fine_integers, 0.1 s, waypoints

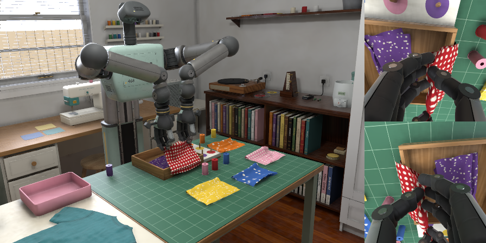R 421 -61 133, 0 5 -100, -100 -9 0, 0, tips 0 -11 144, 23 -1 145, 0 6 147, -23 -1 145. L 401 70 125, 1 -6 -100, 99 10 0, 0, tips 0 12 144, 23 3 145, 0 -4 147, -23 3 145. Base. Camera 1569 -821 624, -77 58 -27, 60 80 -4
42081,-6054,13266,-23009,20928,527,0,0,-1051,14418,2303,-79,14462,0,571,14749,-2303,-107,14494,40081,6996,12496,20752,22942,-616,0,0,1250,14416,2303,306,14486,0,-436,14712,-2303,339,14493,0,0,0

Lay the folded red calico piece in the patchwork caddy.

40987,-6150,11994,-23360,20538,576,0,0,-373,14128,2303,-96,14460,0,-103,14507,-2303,-144,14475,38986,6900,11326,20506,23112,-617,0,0,660,14095,2303,220,14501,0,277,14407,-2303,374,14475,-14,1,3
